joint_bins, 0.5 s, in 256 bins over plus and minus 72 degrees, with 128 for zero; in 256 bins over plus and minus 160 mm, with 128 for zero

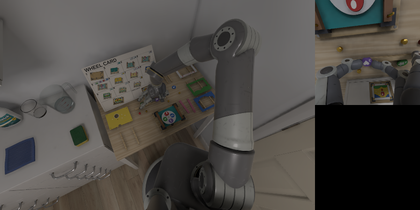R joints -12 56 37 105 -65 44 -57, 455 352 17, 0 0 -100, -61 79 0, 21, tips 0 -24 158, 30 117 163, 0 20 160, -30 114 165. Torso joints 830. Base. Head 20 62. Camera 0 179 860, 44 16 -88, 35 -94 0

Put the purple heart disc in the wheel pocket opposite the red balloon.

131 116 129 137 137 128 153 9 128 128 128 128 125 130 128 129 128 128 126 130 128 128 128 128 128 128
